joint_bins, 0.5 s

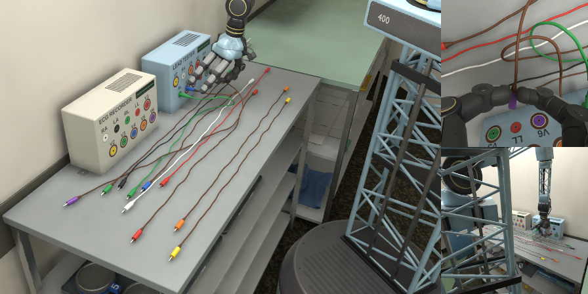R joints 71 59 6 112 -25 2 -56, 325 -536 72, 11 -8 -99, 97 24 9, 3, tips 0 -15 158, 30 126 155, 0 11 160, -30 126 156. Torso joints 755. Base. Camera 1052 678 790, -42 -70 -57, -87 49 4

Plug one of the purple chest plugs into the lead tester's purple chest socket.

146 143 154 107 100 149 67 0 128 128 128 128 128 128 128 128 128 128 128 128 129 128 128 128
